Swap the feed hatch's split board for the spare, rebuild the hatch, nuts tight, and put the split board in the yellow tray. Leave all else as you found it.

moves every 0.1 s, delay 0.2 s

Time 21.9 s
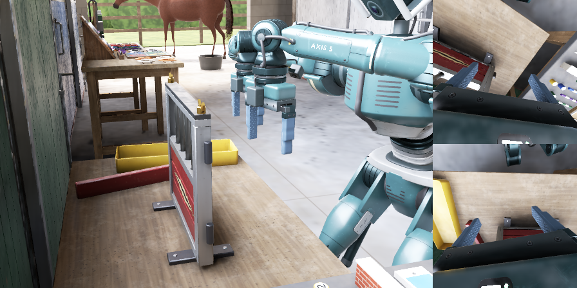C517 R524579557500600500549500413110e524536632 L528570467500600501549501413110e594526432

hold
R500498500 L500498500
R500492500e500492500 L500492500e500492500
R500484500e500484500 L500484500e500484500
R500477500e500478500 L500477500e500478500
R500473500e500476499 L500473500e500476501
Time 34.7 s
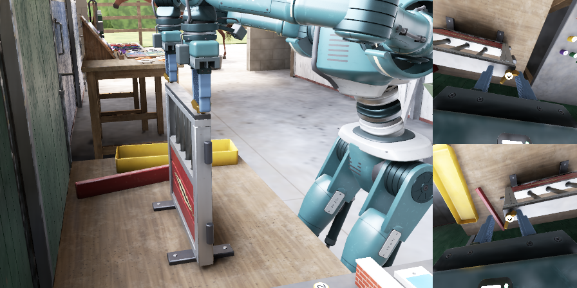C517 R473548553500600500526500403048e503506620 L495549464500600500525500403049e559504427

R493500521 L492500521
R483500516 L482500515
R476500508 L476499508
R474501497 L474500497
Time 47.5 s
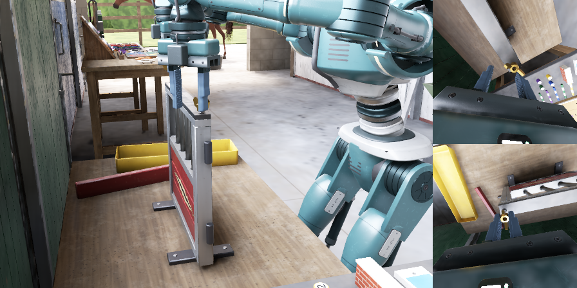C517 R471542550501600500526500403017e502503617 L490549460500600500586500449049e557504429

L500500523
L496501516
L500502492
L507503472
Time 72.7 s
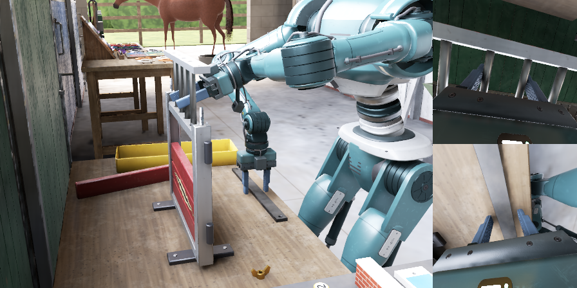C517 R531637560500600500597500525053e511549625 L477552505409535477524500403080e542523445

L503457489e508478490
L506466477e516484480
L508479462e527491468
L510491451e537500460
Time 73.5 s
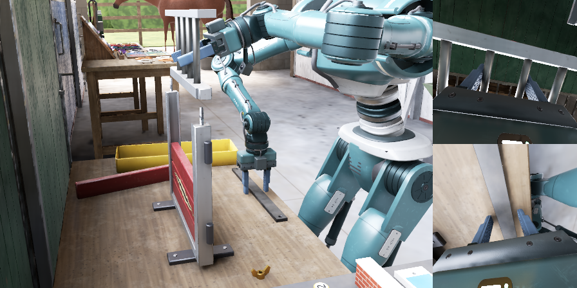C517 R531637560500600500597500525053e511549625 L480529485409535478523500403080e558512427

R496481497e495489501 L512497445
R490464494499500500500e492479503 L512498445
R482456489498500500500e490473504 L512497445
R476455485497500499500e491472502 L512497444
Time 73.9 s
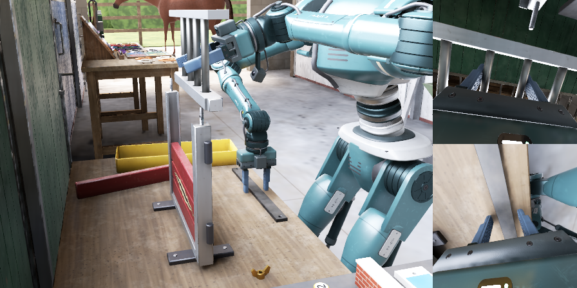C517 R530634559500600500597500525053e510548625 L485529462409534478523500403080e581514414

R472455483497500499500e491471501 L512497445
R472455483496500499500 L513497446
R471455483496500499500 L513497446500499500500
R471455483497500499500 L512496446
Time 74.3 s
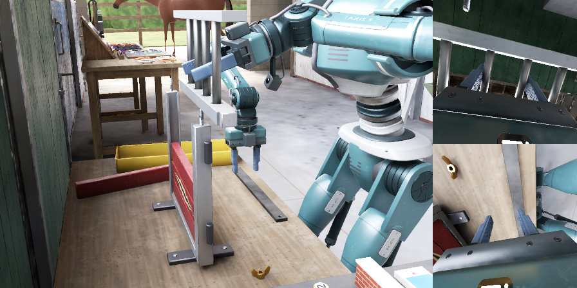C517 R521615554501600496597500526053e506536626 L490528438409534478523500403080e603516410

R471455483497500499500 L512496446
R472455482497500499500 L511496449
R472455483496500499500 L508496468
R474458484496500499500 L504497489
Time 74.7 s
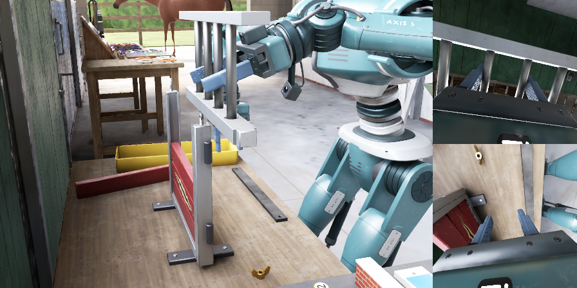C517 R509596546503600491597499526053e504527625 L494528415409535478523500403080e618517411

R483473491
hold
hold
hold
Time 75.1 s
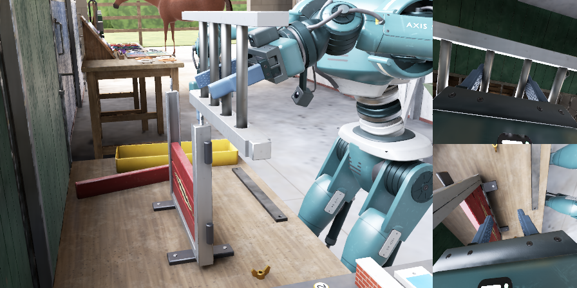C517 R499580540504599487597499526053e502520623 L496528407409534477524500403080e621517411

R500500501
hold
hold
hold
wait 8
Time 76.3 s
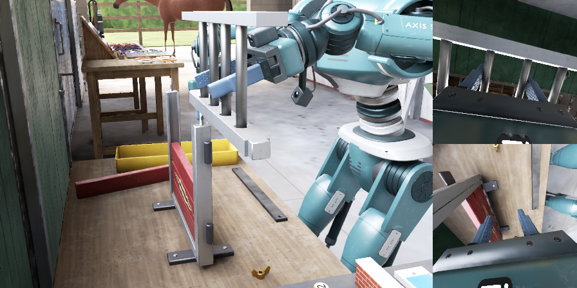C517 R499580540504599487597499526053e502520623 L496528407409534477524500403080e621517411

hold
hold
hold
hold
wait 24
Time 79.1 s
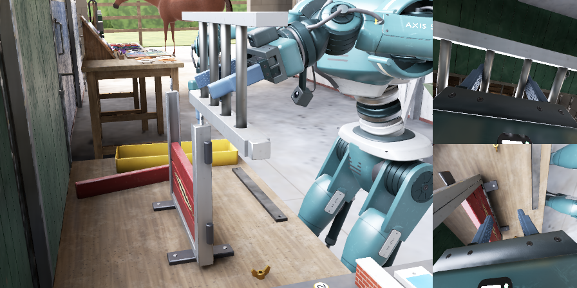C517 R499580540504599487597499526053e502520623 L496528407409534477524500403080e621517411

hold
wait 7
R498502476500500500505e493499477
R495504452500501500508e488501453
R491505441e489503441
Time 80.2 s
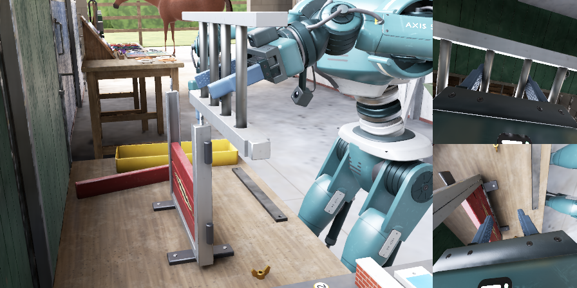C517 R499580539504599487597499526054e502520623 L496528407409534477524500403080e621517411

R486506444500500501500e494503443
R476507450
R468512457 L501496502
R471526470
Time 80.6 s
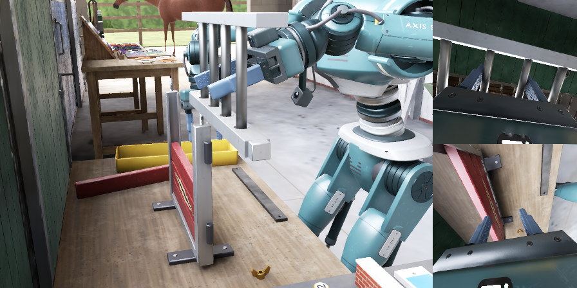C517 R494582516504599487597499526061e499521601 L496528407409534477524500403080e621517411

R481540482
R491542493
R497534498
R499519501
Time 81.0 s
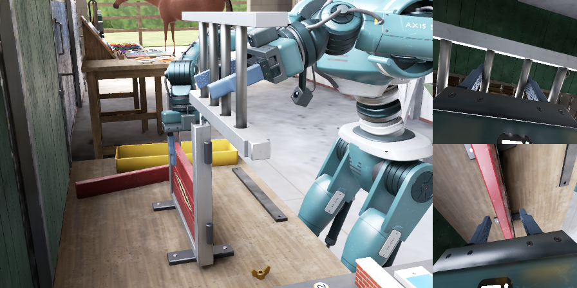C517 R484594504504599487597499525061e500527585 L496528407409534477524500403080e621517411

hold
hold
R501500501500500500460
R500500501500500500460
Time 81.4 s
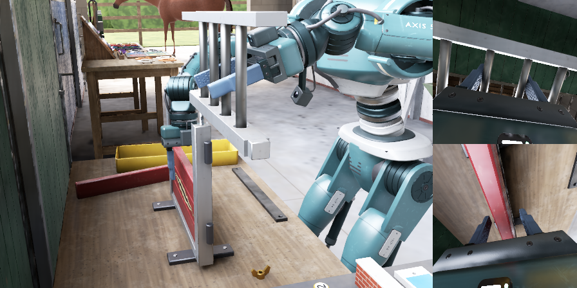C517 R484601504504599487597500525061e501533583 L496528407409534477524500403080e621517411

R500499500500500500460
R501499500500500500460
R501499500500500500462
hold
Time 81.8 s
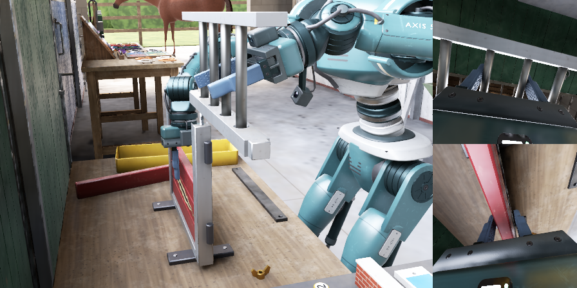C517 R483601504504599487597500525034e501533583 L496528407409534477524500403080e621517411

hold
hold
hold
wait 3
R501499502
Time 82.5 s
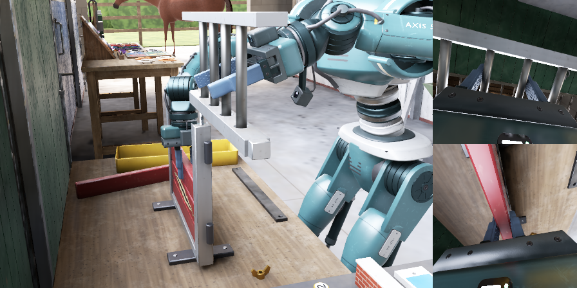C517 R484601504504599487597500525022e501533583 L496528407409534477524500403080e621517411

hold
hold
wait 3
R501478500e497485501
R501458500
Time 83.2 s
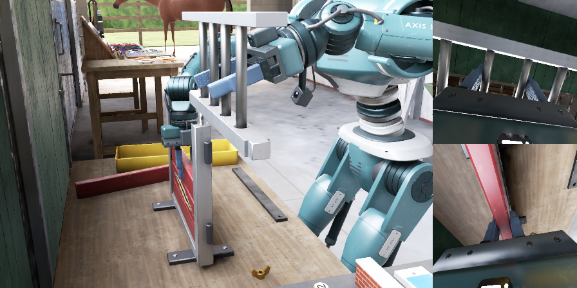C517 R484601504504599487597500525022e501533583 L496528407409534477524500403080e621517411

R501445500
R501446501
R501446500
R501447500e499472501 Le501500500
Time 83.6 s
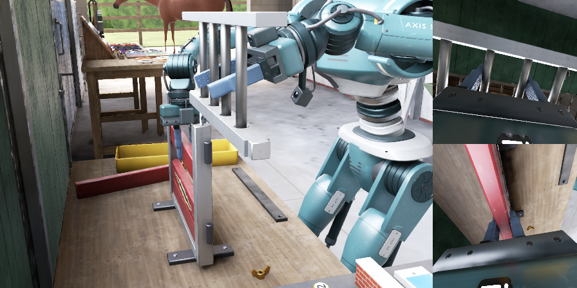C517 R484586504504599487597500525022e500525584 L496528407409534477524500403080e621517411

R500447500e501472501
R500447500499500500500e501474498
R500448500e503474499
R500452500
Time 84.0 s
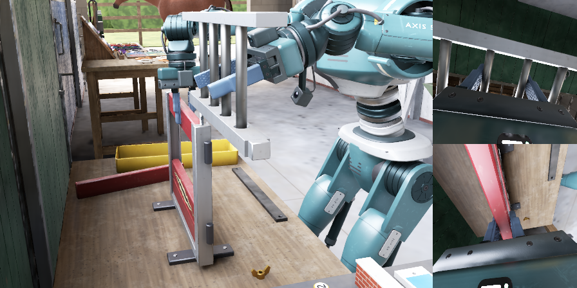C517 R484564504504599487597500526022e500514585 L496528407409534477524500403080e621517411

R501469501
hold
hold
hold
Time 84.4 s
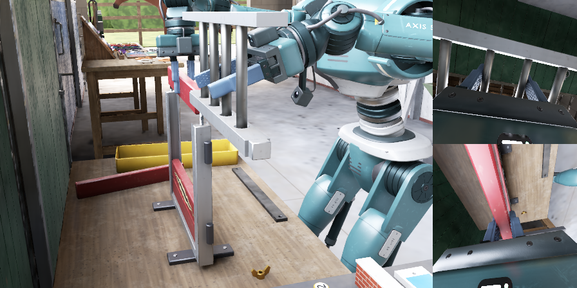C517 R484548504504599487597500526022e501505584 L496528407409534477524500403080e621517411

hold
hold
hold
hold
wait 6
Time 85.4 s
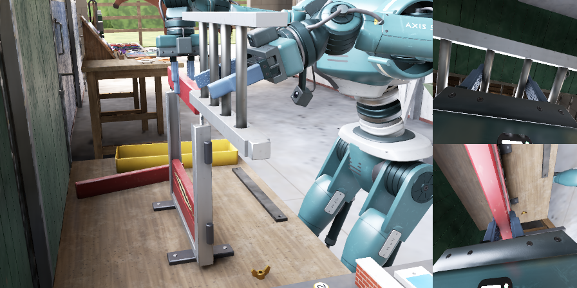C517 R484548504504599487597500525022e501505584 L496528407409534477524500403080e621517411

hold
R524498506
R545500511
R549513514
R540530513e496513516
R525546510e497518510
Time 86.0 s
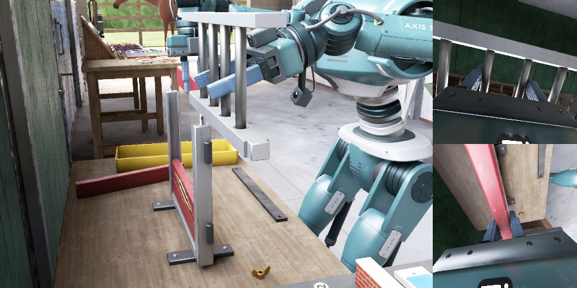C517 R492549506503599487597500525022e500505588 L496528407409534477524500403080e621517411

R512553507
R506557506
R505556506
R505557506
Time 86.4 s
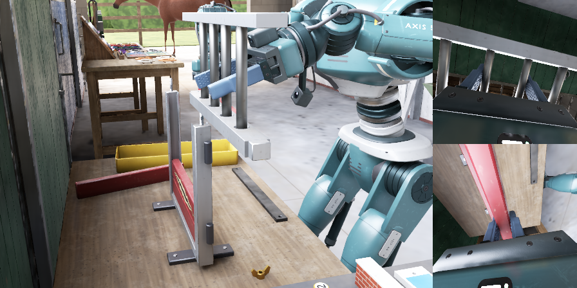C517 R504566510504599487597500525022e499513593 L496529407409535477524500403080e621518411

R505557506e502528502
R505557506e503526500
R505556506e504526499
R505557506
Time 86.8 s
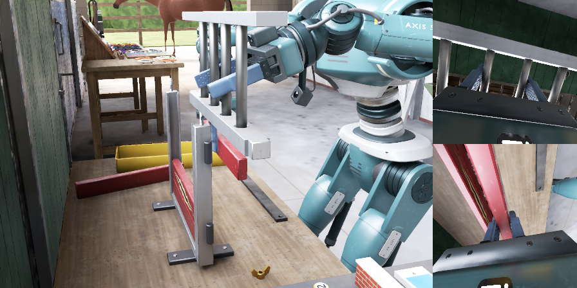C517 R505590512504599487597499525022e499526595 L496528407409534477524500403080e621517411

R505556506
R505556506
R504553505500499501500
R503543504e508521493
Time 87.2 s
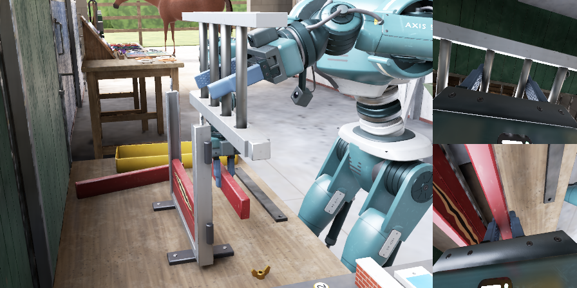C517 R507615514504599487597499525022e501538594 L496528407409534477524500403080e621517411

R502529502e506514494
R500513501e503506496
R501504501
R500500501501500500500
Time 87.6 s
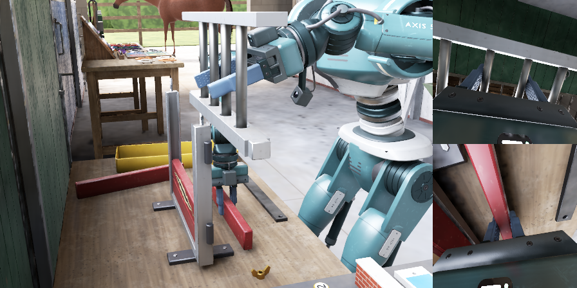C517 R508633516503599487597500526022e505548592 L496528407409534477524500403080e621517411

hold
hold
hold
hold
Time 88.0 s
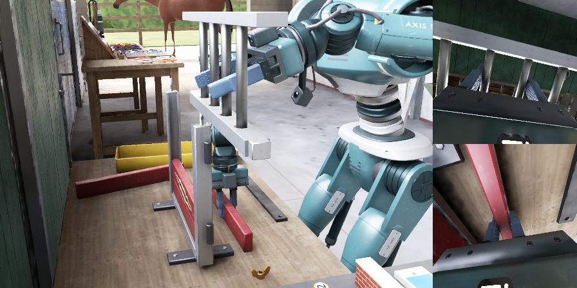C517 R508634515504599486597500526022e505548592 L496528407409534477524500403080e621517411

R500501501501500501512
hold
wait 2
R500489500500500500513
R500472500
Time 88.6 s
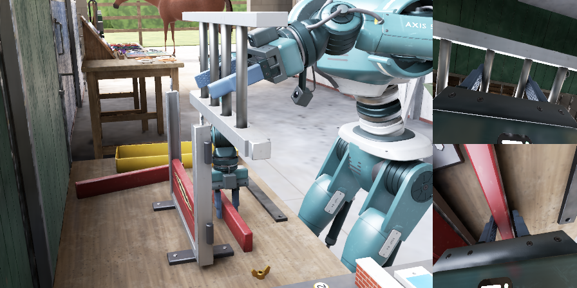C517 R508635516503599487597500525034e505548592 L496528407409534477524500403080e621517411

R498458498500500500512
R497452495
R495449491e492474499
R493448489e492470495
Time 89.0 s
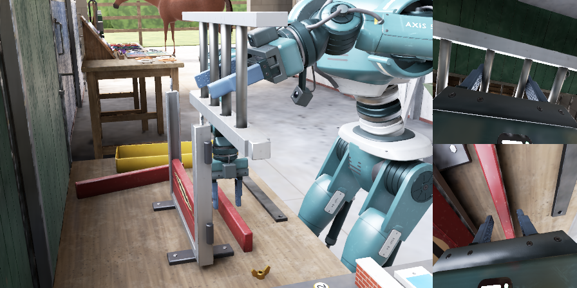C517 R508625515503599487597500526054e503543593 L496528407409534477524500403080e621517411

R486452487500501500500
R475460485
R463474485
R453489486
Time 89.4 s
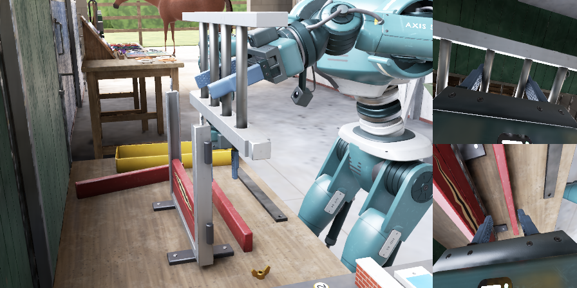C517 R504604511503599487597500525054e500532592 L496528407409534477524500403080e621517411

R457509490
R472531494
R487541498
R496537500e506518492
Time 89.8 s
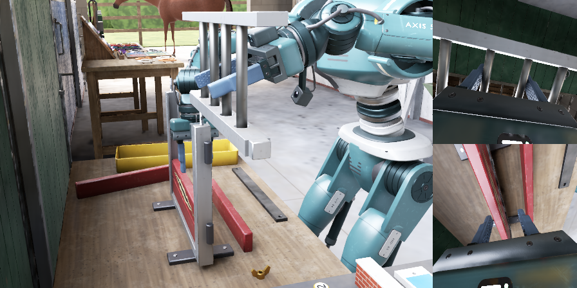C517 R487599505504599487597500525054e501531585 L496528407409534477524500403080e621517411

R500525501e504511496
Re501504497
R501503501500499500500
hold
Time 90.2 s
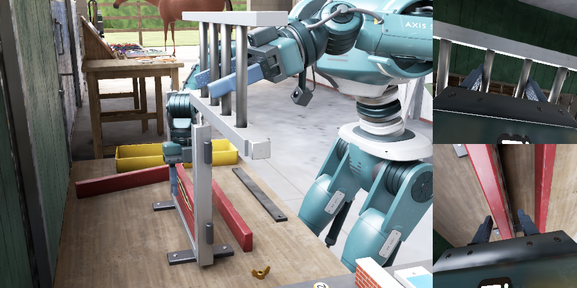C517 R484613504503599487597500525054e503538581 L496528407409534477524500403080e621517411

R500499501500500500460
R500499500500501500460
R500499500500500500460
R501500500500500500460
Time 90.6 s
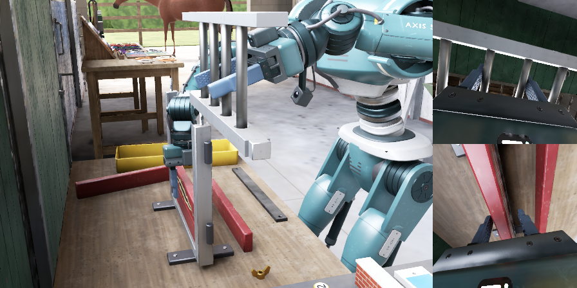C517 R484614504504599487597500526050e503538581 L496528407409534477524500403080e621517411

R501500501
hold
hold
hold
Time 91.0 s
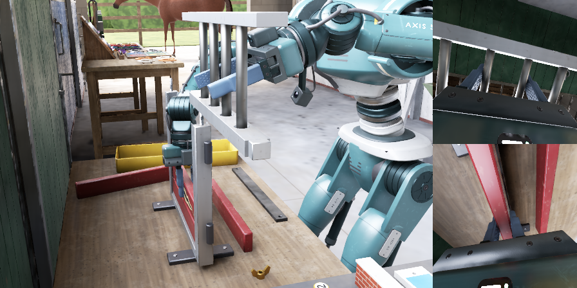C517 R483614504503599487597500525022e503538581 L496528407409534477524500403080e621517411

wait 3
R502479501
R501457501
R502443499
R501443500e494470508
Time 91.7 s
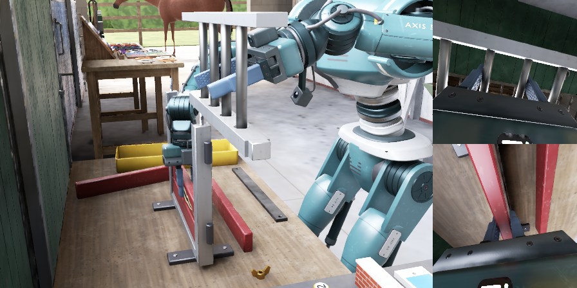C517 R483612504503599487597500525022e503537581 L496528407409534477524500403080e621517411

R501445500e495470504
R501445500e497472505
R501446500499500500500e498474503 Le501500500
R501446500e499473502
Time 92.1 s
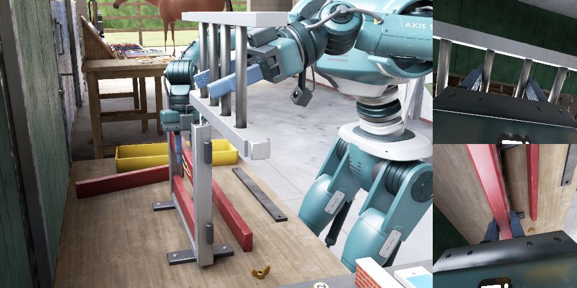C517 R484589504503599487597500525022e500525584 L496528407409534477524500403080e621517411

R501446500e500474499
R500446500e502473499
R500447500e503474498
R500450500e503477495
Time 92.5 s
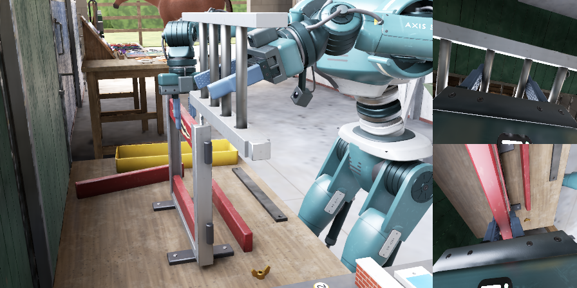C517 R484567504504599487597500525022e500514585 L496528407409534477524500403080e621517411

R501468501e502485496
R501488501e501494499
Re500500499
hold
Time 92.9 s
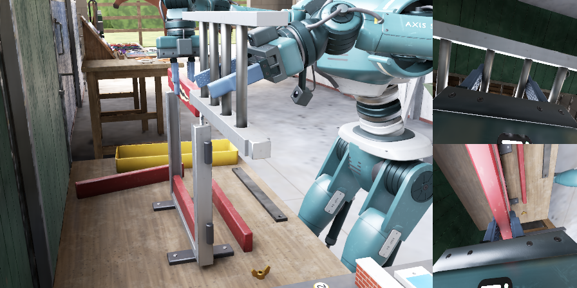C517 R484548504503599487597500526022e501505584 L496528407409534477524500403080e621517411

hold
hold
hold
hold
hold
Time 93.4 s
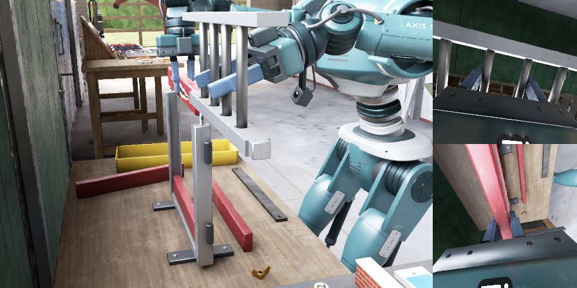C517 R484548504503599487597500526022e501505584 L496528407409534477524500403080e621517411

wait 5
R522498506
R542499512e497498520
R549508520e497499528
R541519525
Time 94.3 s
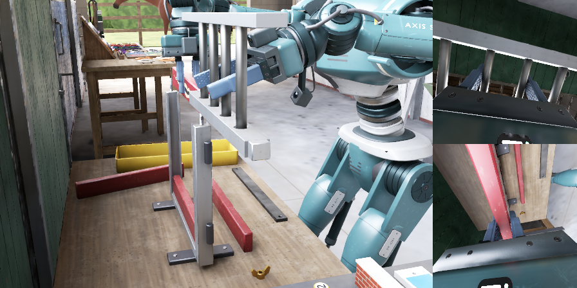C517 R489548505503599487597500525022e500505585 L496528407409534477524500403080e621517411

R528532529
R516540531
R510544533
R508544533
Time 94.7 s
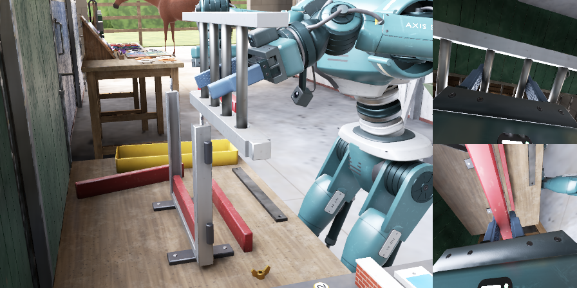C517 R504558516503599487597500525022e499508597 L496528407409534477524500403080e621517411

R507544533e502519531
R507544532
R507543532
R508544532
